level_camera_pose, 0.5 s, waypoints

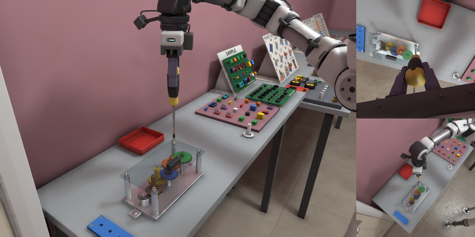R -9 213 651, -1 100 0, 10 0 99, 31. Base. Camera 1275, 0 44 90, 100 -1 0
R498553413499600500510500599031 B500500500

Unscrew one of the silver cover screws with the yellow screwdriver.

R497553412501600501597499526022
